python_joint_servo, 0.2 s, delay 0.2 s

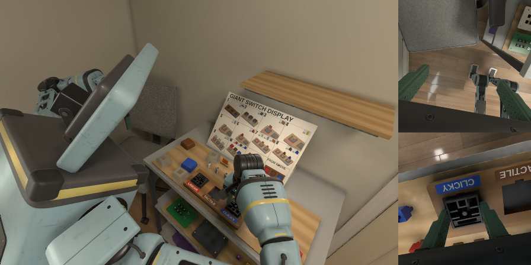R joints 133 71 -91 119 96 -95 -131, 442 -346 51, -1 0 -100, 0 100 0, 49. L joints 144 71 -89 129 108 -101 61, 383 309 122, 0 0 -100, 0 -100 0, 110. Torso joints 297. Base. Camera 58 -479 658, 61 52 -60, 67 -74 5
right.servo_j([2.314, 1.234, -1.593, 2.079, 1.676, -1.653, -2.293])
right.gripper.move(0.049)
left.servo_j([2.520, 1.233, -1.551, 2.258, 1.892, -1.767, 1.060])
left.gripper.move(0.110)
torso.move(0.297)
base.move(0.000, 0.000, 0.000)

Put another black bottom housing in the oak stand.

right.servo_j([2.314, 1.230, -1.594, 2.082, 1.670, -1.658, -2.287])
right.gripper.move(0.064)
